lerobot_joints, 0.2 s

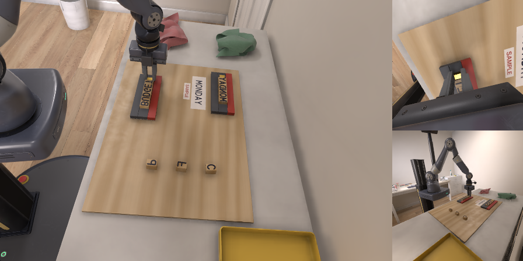R joints -28 45 99 0 36 -51, 424 196 40, 0 0 -100, 98 -18 0, 17. Torso joints 521. Camera 414 -495 647, 17 59 -79, 98 -15 10
{"j1.pos": -28.3, "j2.pos": 45.4, "j3.pos": 98.5, "j4.pos": 0.1, "j5.pos": 35.9, "j6.pos": -51.2, "grip.pos": 16, "t1.pos": 521.4}

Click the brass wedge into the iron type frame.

{"j1.pos": -28.3, "j2.pos": 44.6, "j3.pos": 98.5, "j4.pos": 0.1, "j5.pos": 36.8, "j6.pos": -51.2, "grip.pos": 24, "t1.pos": 521.6}
